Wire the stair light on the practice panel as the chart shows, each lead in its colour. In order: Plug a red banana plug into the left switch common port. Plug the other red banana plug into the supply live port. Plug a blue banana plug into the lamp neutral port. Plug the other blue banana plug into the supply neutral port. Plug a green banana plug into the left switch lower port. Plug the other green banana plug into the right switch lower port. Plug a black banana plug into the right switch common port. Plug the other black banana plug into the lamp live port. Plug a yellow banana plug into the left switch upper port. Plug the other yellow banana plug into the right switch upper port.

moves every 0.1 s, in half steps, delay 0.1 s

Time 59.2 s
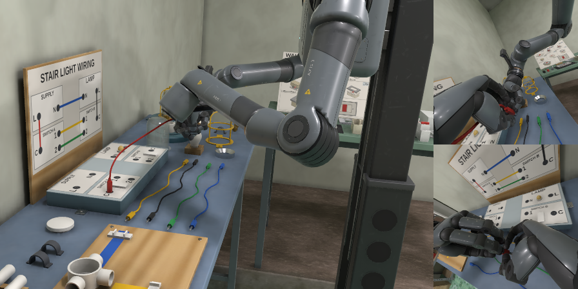C518 R489593573519540410411546502001t517533607i525556608m506544568r487541561e582548655 L488587569516582555521552417027t517475623i525431625m506431625r487460567e546559460

Lt500495500m500505500
Lt500496500i500505500m500505500
L500500500t500496500i500505500m500505500
Lt500496500i500505500m500505500
Lt500496500i499505500m500505500
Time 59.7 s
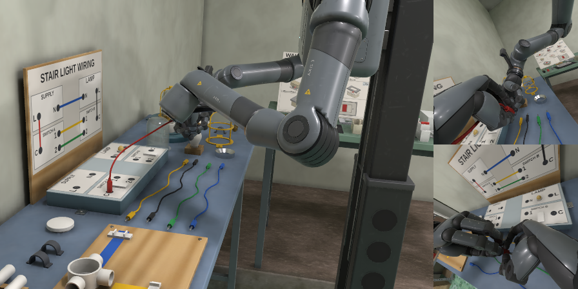C518 R489593573519540410411546502001t517533607i525556608m506544568r487541561e582548655 L488587569516582555521552417014t517469624i525438625m506439625r487460567e546559460

Lt500496500i499505500m500505500
Rt501504499i500497499m500500501 Lt499500500i499506500m500505500
Ri500496498m500501500 Lt500501500i500501500m500505500
Rt501505499i500495498m500500499r500500499 Lt501492498i500504498m500502498r500500499
Rt501505498i500494497m500500498 Lt502484495i500506497m500503497r500500497
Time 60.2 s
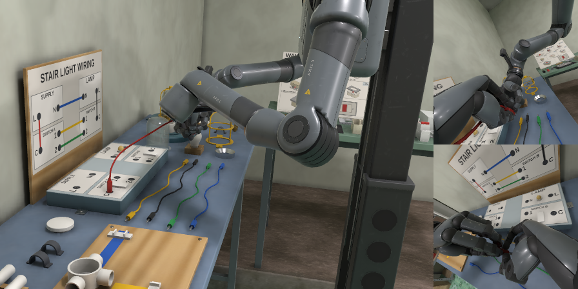C518 R489593573519540410411546502000t517534607i525556608m506544568r487541561e582548655 L488587569516582555521552417006t517467624i524444626m506446625r487460567e546559460

Ri500495498
Rt500501499i500499499m500500501 Li499507498m500504498r500500497
Rt500499500i500501500r500500501 Lt501489496i499508497m500505498r500500497
Rt500498500i500502499 Lt501489497r500500497
Rt500497500i500502500 Lr500500497
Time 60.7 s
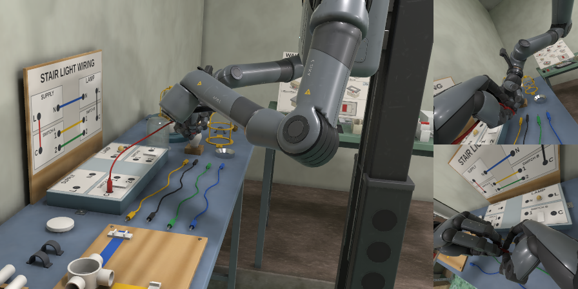C518 R489593573519540410411546502000t517534607i525556609m506544568r487541560e582548655 L488587569516582555521552417001t517463623i524444625m506446624r487460562e546559460

Rt500497500i500503500
Rt500494500i501507500m500500502r500500502 Lm500504498r500499497
Rm500500504r500499504
Rt500497501i500505501m500500505r500499504
Ri500502501m500500504r500499503 Lr500499499
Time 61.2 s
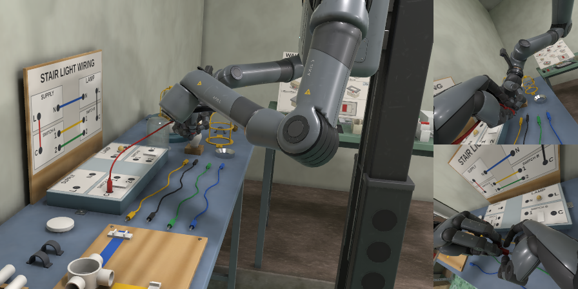C518 R489593573519540410411546502010t517528607i525563608m506544570r487541563e582548655 L488587569516582555521552417001t517463623i524444625m506447624r487459558e546559460

Rr500500502
R500502504
R499504507m500500501r500500501
R501506515
R502506521 L499500498
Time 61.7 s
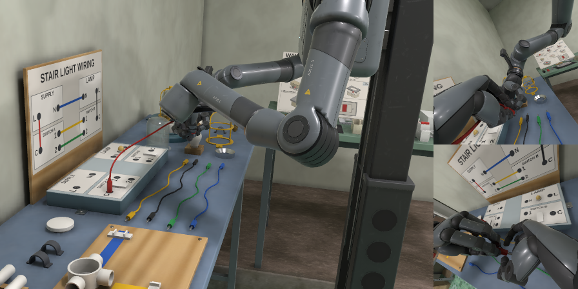C518 R489594574519540410411546502011t517527608i526565609m506544574r487540566e582548656 L488587569516582555521552417001t517463623i524444625m506447624r487458557e546559460

R510498519 L492500493497500499500
R519486515 L481500485494498501500
R522478507 L460500472490496503500
R521478500 L439502458486496503500
R511486499 L424502448481494503500
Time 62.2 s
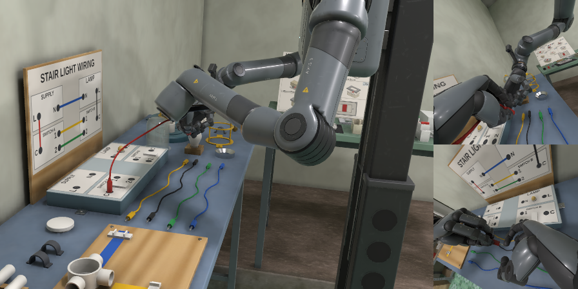C518 R492592578519540410411546502011t517527608i526565609m506544575r487540566e586544659 L483587565514584552522548415001t517463623i524444625m506447624r487458557e543558459

R502494499 L415502443480492504500
L415502443478492505500
L415502443479494507500
L417502442480494506500
L417502442480492504500
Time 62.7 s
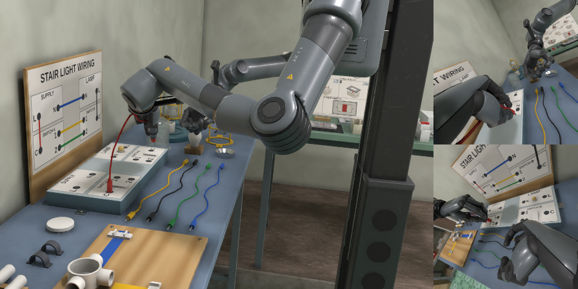C518 R493590578519540410411546502011t517527608i526565609m506544575r487540566e587543659 L461589550508593536526533409001t517463623i524444625m506447624r487458557e531552456

L414502442478492505500t502486495i499508497r500499499
L415502443478492505500t502487495
L415502443479494507500
L418504444479494507500t502486495i499509497m500505498
L424508448480492506500t502484494i499510496
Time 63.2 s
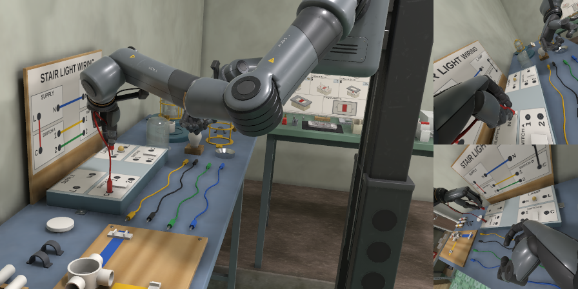C518 R493590578519540410411546502011t517527608i526565609m506544575r487540566e587543659 L438590533502598517530516406001t517463623i524444625m506446624r486457556e518544458

L433514454482494505500m500506497
L453530468488496502500t502483494m500507496
L473544483492498502500
L489550492496498502500
L497544499t501489496i499508497m500504498
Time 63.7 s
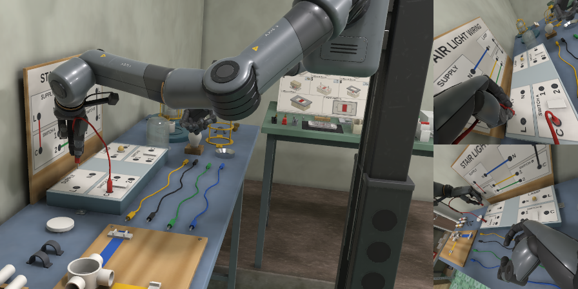C518 R493590578519540410411546502011t517527608i526565609m506544575r487540566e587543659 L422597522499600504534504406001t517462623i524444625m506447624r486457556e509540464

L500530500
L500514500
L500504500
hold
hold
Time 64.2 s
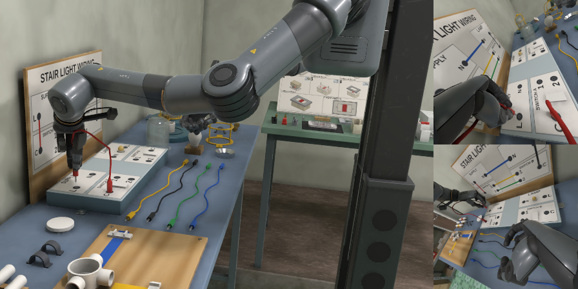C518 R493590578519540410411546502011t517527608i526565609m506544575r487540566e587543659 L422603522498600503535504406001t517463623i524444625m506446624r486457556e509542466

hold
L502504499
L502510499501500502500
L502514499
L501516497501500502500
L501516497
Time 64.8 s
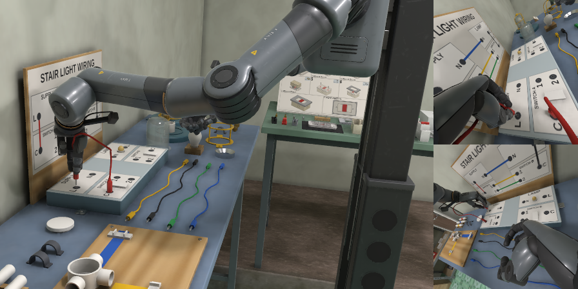C518 R493590578519540410411546502011t517527608i526565609m506544575r487540566e587543659 L422606522497600504535505406001t517463623i524444625m506446624r486457556e510542466

L500516500
L501512502
L500510500
Lt501487495m500506497
Lt502485495i499509497
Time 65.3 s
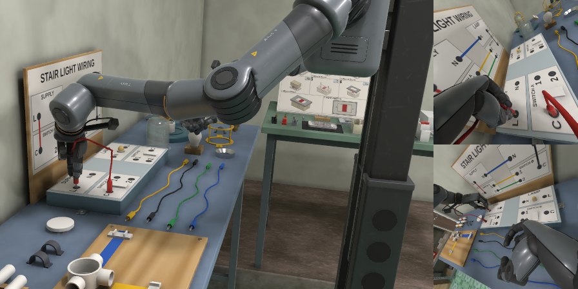C518 R494590578519540410411546502011t517527608i526565609m506544575r487540566e587543659 L422608522497600504535505406001t517463623i524444625m506447624r486457556e510543467

Lt502483494i499510496m500507496
Lm500507497
Lt502480493i499512496m500509496
L502508499t504473488i499516494m500512494
L502510499t504472487i499516493m500513493
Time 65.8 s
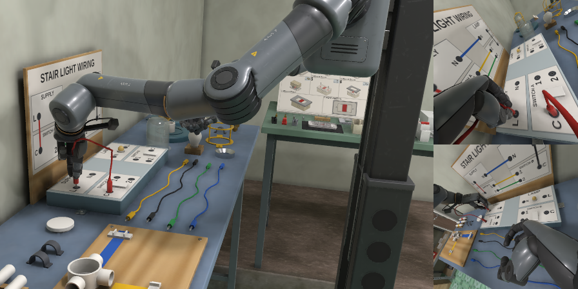C518 R494590578519540410411546502011t517527608i526565609m506544575r487540566e587543659 L422608522497600504535505406000t517462623i524444625m506447624r486457556e510543467

L502514499t504472487i499517493
L502516499
L504518498
L504520495
L506526494499502498500
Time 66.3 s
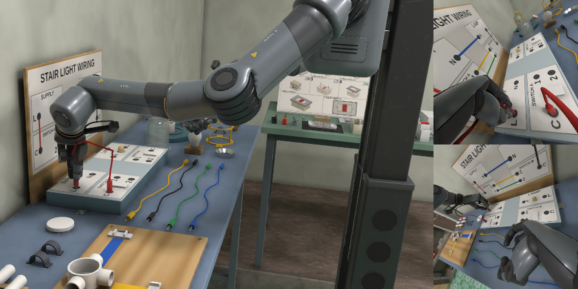C518 R494590578519540410411546502011t517527608i526565609m506544575r487540566e587543659 L422610522496600504535505406000t517461623i524444625m506447624r486457556e510543468

L506530494
L505534493498500496500
L505536493
hold
hold
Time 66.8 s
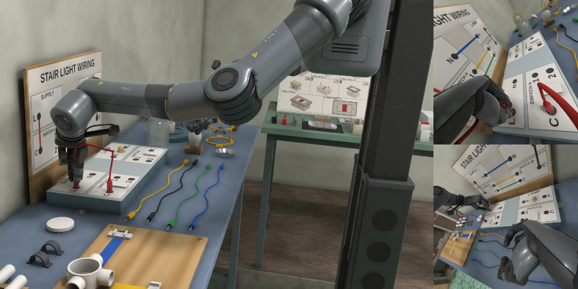C518 R494590578519540410411546502011t517527608i526565609m506544575r487540566e587543659 L422612521496600504534506406000t517461623i524444625m506447624r486457556e510544469

hold
R497504504504500500500t500501500i500499500 L504522495
R502508508510502502500 L503516496t502482492i499510495m500506496r500501502
R508512516519506501500 L502508499t500500499i500497499m500494500r500503506
R515516524528508501500 L498500501500500500500t500513501i501489500m500486501r500501507
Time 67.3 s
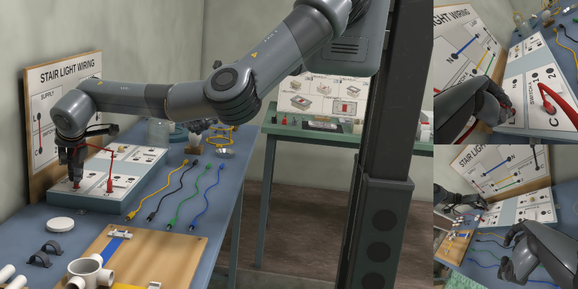C518 R495591579517545412411545505010t517528608i526564609m506544575r487540566e588543659 L422612521497600504534505406000t517461622i524443625m506446623r487458557e510544469

R520520528532510501500 L498496501t500515501i501488500m500485501r500500507
R522520529533510503500 L499490503t500514501i501490500m500487501r500500505
R524520528536510503500 L501478502t500505501i500496500m500496501r500501503
R522520529536510503500 L502462499
R522520529536510503500 L504442498t500499500i500501500m500502500
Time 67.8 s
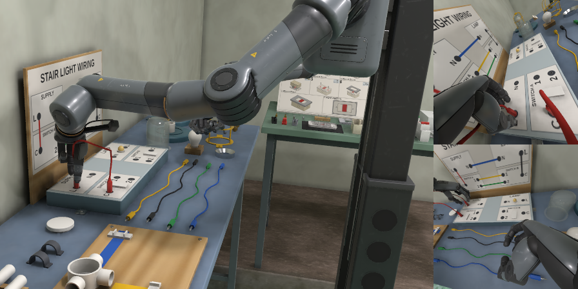C518 R500597588509570429411538527010t517528608i526564609m506544575r487540566e597543656 L422608522496600504534505406029t517476624i526430625m506430625r487460566e510543468

R522522529535510502500 L507426501
R521522527535510502500 L511412503
R521522527536510503500 L514402506
R522524529536510503500 L516396505
R522524529536510503500 L519398506
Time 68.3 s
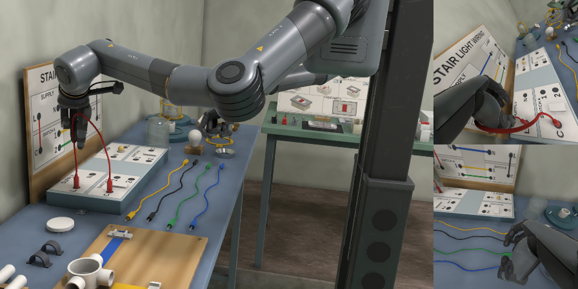C518 R506604596501590456414524546010t517528608i526564609m506544575r487540566e606546649 L424585523496600504534505406027t517475624i526431625m506431625r487460567e511540460

R521522527535510502500 L527408508504500498500
R519524526535510502500 L541424512508502498500e512484471
R517532523530508502500 L562452514514504497500
R514542518524506503500e501508486 L583478519520508496500
R510548510514504501500e497508490 L596496523525510496500
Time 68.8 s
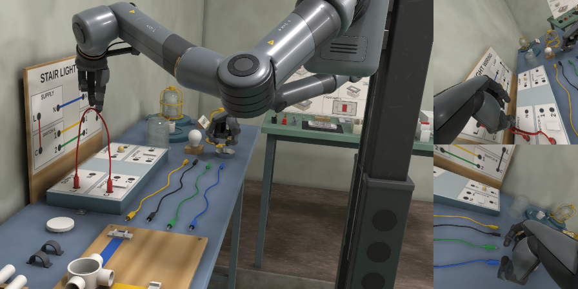C518 R511612605497599485419506558010t517528608i526564609m506544575r487540566e610548642 L436565526498599512532512406027t517475624i526431625m506431625r487460567e515535452

R505548504507502501500 L602500525528508497500
R501536502 L602504525529508496500
R500520500 L602504525528510494500
L602504525528510494500
L602504525528510497500
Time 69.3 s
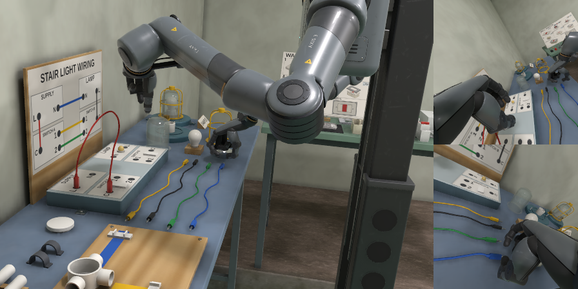C518 R512621606496599490419503559010t517528608i526564609m506544575r487540566e609550640 L464565533503593537526535410027t517475624i526431625m506431625r487460567e536543444

L597504525528510497500
L587504522525508496500
L565504515518506495500
L540502511510504497500
L517500507
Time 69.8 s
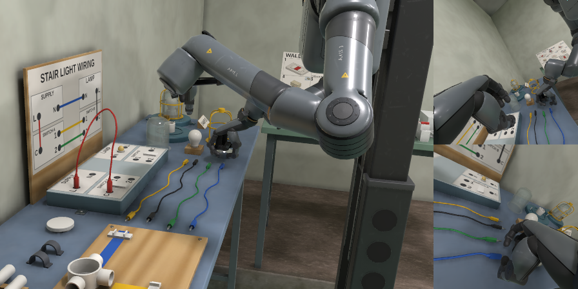C518 R512621606496599490419503559010t517528608i526564609m506544575r487540566e609550640 L487565539508583555521553418027t517475624i526431625m506431625r487460567e556548443

L504500503502502499500
L500502500
hold
R500502500500498500500
R500506500500492500500
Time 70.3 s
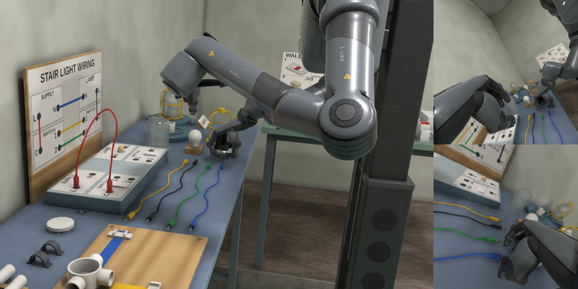C518 R512621606496599490419503559010t517528608i526564609m506544575r487540566e609550640 L488565540509582556521554418027t517475624i526431625m506431625r487460567e558549443

R500512500500486500500
R497518499500484500500
R497522499501484502500
R500524500
R500522500
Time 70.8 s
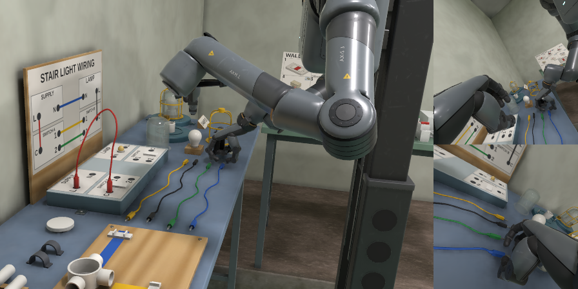C518 R511625606497599490412502548010t517528608i526564609m506544575r487540566e608549643 L488565540509582556521554418027t517475624i526431625m506431625r487460567e558549443

R499518498500500500500
R500514500
hold
Ri500501500
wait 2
Rt500504500i499496500
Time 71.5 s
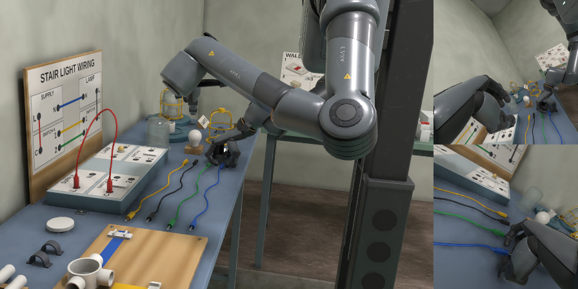C518 R511629605497599490412502548009t517528607i526564609m506544575r487540566e607550642 L488565540509582556521554418027t517475624i526431625m506431625r487460567e558549443

hold
Rt500504500i499496500
Ri499496500
Ri499496500
Rt500502500i499496500
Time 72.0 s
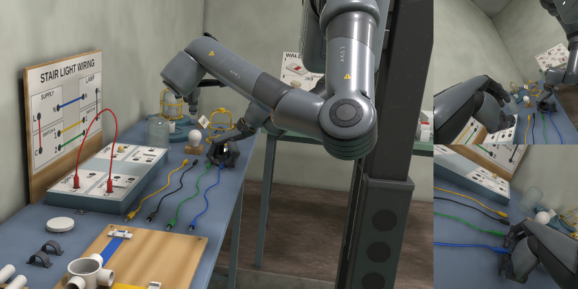C518 R511629605497599490412502548003t517532607i525559608m506544575r487540566e607550642 L488565540509582556521554418027t517475624i526431625m506431625r487460567e558549443

Rt500499500i500499500
Rt501503498i500498498m500500498r500500498
Rt501506497i500495497m500500497r500500497
Rm500500497r500500497
Rt501507498i500494498m500500497r500500497
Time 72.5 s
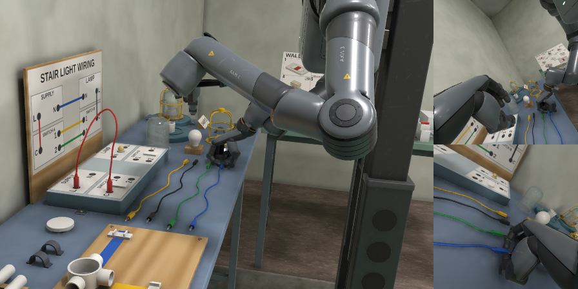C518 R511629606497599490412502548001t517533606i525556608m506544573r487540564e607550642 L488565540509582556521554418027t517475624i526431625m506431625r487460567e558549443

Rt501503500i500497500m500500497r500500497
R502500499m500500497
R502496499m500500497r500501498
R500490500m500500499r500501499
R500482500t501504499i500496498r500501500e497494511
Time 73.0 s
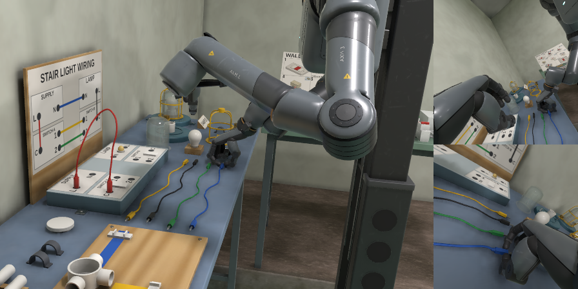C518 R512628605497599490412502548001t517533607i525556609m506544568r487541560e607550642 L488565540509582556521554418027t517475624i526431625m506431625r487460567e558549443

R500470500
R500460500
R497454499497500499500t500505498i499495498
R492450498490498498500
R487454493482496496500t500506498i499494497m500500498r500500499
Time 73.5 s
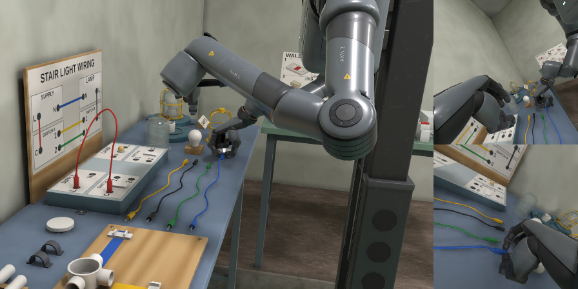C518 R511618605497599488412503548000t517534607i525556609m506544568r487541561e608548645 L488565540509582556521554418027t517475624i526431625m506431625r487460567e558549443

R483464489472494495500t501507497i499493496r500501498
R476470485466494496500t501506498i499494497m500500497r500501498
R474472485464494497500t501504499i500496498r500501498e474480537
R474474485463494495500r500500499
R474474485463494495500t501505498
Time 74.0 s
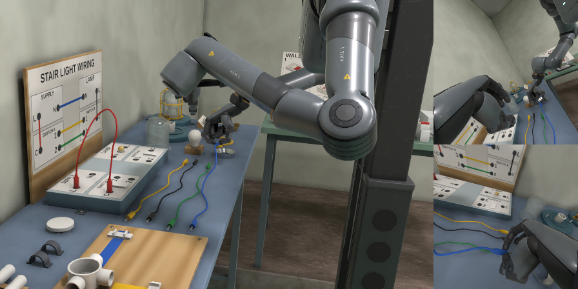C518 R506609601503592461410519540000t517534608i525555609m506544565r487542558e605543652 L488565540509582556521554418027t517475624i526431625m506431625r487460567e558549443

R475476484463494495500i499495497 L501500502
R475476484463492495500t501506497i499494496m500501499r500500499 L502500504
R475478484463492495500t502507497 L503502519
R475478484463494495500i500493496r500501499 L507504544
R475478484462494493500t502508496i500492495 L511506571
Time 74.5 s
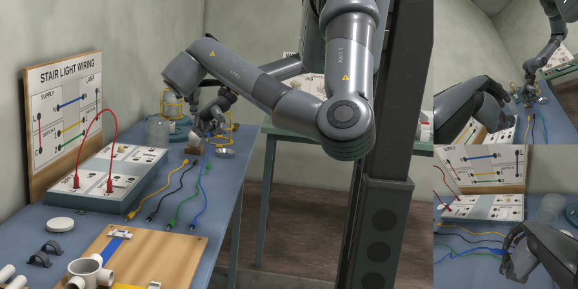C518 R499602595510573433410535524000t517534608i525555609m506545564r487542557e595537662 L489566543509582556521554418027t517475624i526431625m506431625r487460567e558549444

R475478484462494493500 L515510592
R478478485465494494500 L515512601
R478480485466494496500 L516510598
R482482487470496495500e461486512 L514508581e483532552
R487486489480496497500e473494505 L511506555
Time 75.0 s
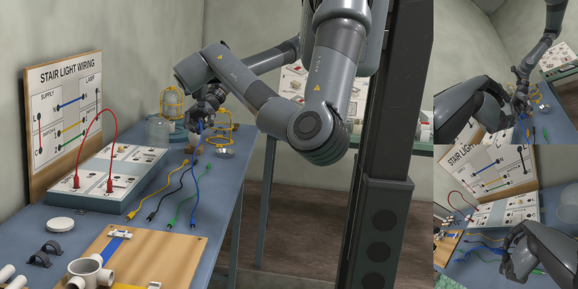C518 R492595590517547413411544506000t517534608i525555609m506545564r486543557e583531668 L493568568510582556520554418027t517475624i526431625m506431625r487460567e549556453

R494492492489498497500t501507497i499493496m500500499e487500500 L507502530
R500498496495500498500t501504498i500495497
Ri500496498m500500501
R502500499r500499501
Rm500499502
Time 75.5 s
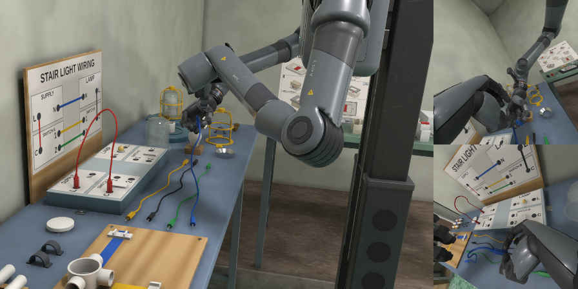C518 R491593589519540410411546502000t517534608i525555609m506545564r486543557e580530669 L494569573509582556520554418027t517475624i526431625m506431625r487460567e548559459

Rr500499501
hold
L500510504
L500526513503498501500
L501542522
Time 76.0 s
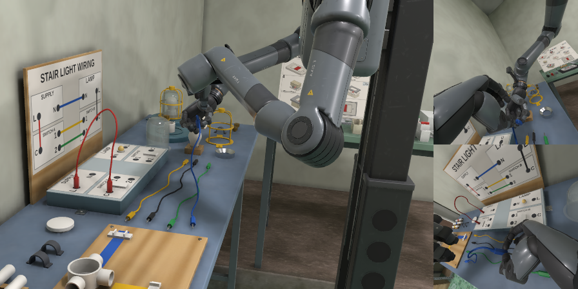C518 R491593589519540410411546502000t517534608i525555609m506544565r487542558e580530669 L494571574509582557521554418027t517475624i526431625m506431625r487460567e548559460

L501558531503496501500
L496560531503496501500
L490550528503498501500
L489536522
L491524514
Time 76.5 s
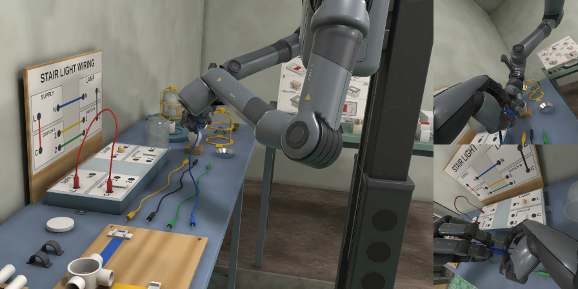C518 R491593589519540410411546502000t517534608i525555609m506544565r487542558e580530669 L493584582507580559522556420027t517475624i526431625m506431625r487460567e549562465

L495514507
hold
hold
Lm500501500
L501504502t500495500i500505500m500505500
L500506504m500505500
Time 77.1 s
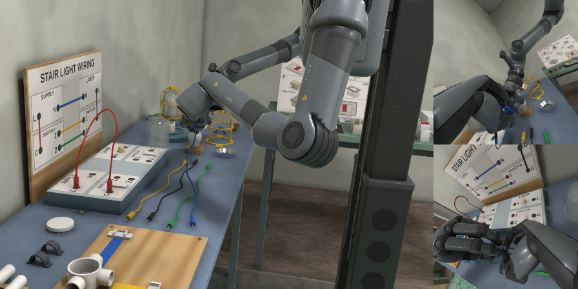C518 R491593589519540410411546502000t517534608i525555609m506544565r487542558e580530669 L492587583507580559522556420027t517475624i526431625m506432625r487460567e547563467

Li500505500m500505500
L500502500t499496500i500505500m500505500
Lt499496500i500505500m500505500
Lt500496500i500505500m500505500
Lt500495500i499505500m500505500
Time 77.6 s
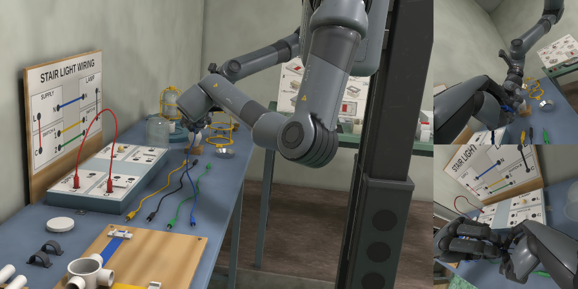C518 R491593589519540410411546502000t517534608i525555609m506544565r487542558e580530669 L492588584507581559522556420012t517468624i525439625m506440625r487460567e547563468

Lt500495500i499506500m500506500
Lt500495500i500501500m500506500
Lt500500499m500507499
Lt500500499m500508498
Lt500494499i500504499m500504498
